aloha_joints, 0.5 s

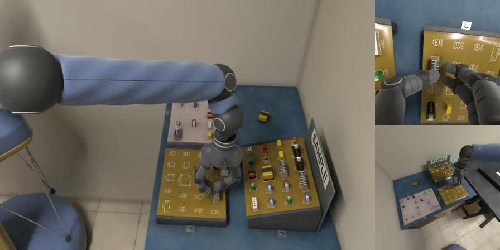R joints 18 124 -41 102 -67 30 -42, 371 -861 62, -5 5 -100, -66 75 7, 6, tips 0 -8 170, 15 21 178, -15 20 179. Torso joints 548. Base. Camera -195 -1270 928, 55 50 -67, 68 -73 0
[0.315, 2.170, -0.722, 1.781, -1.164, 0.530, -0.730, 0.04, 0.000, -0.008, 0.170, 0.015, 0.021, 0.178, -0.015, 0.020, 0.179, 0.548, 0.000, 0.000, 0.000]

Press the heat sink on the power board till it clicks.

[0.339, 2.212, -0.722, 1.823, -1.184, 0.561, -0.721, 0.25, 0.000, -0.041, 0.182, 0.015, 0.021, 0.178, -0.015, 0.020, 0.179, 0.547, 0.000, 0.000, 0.000]
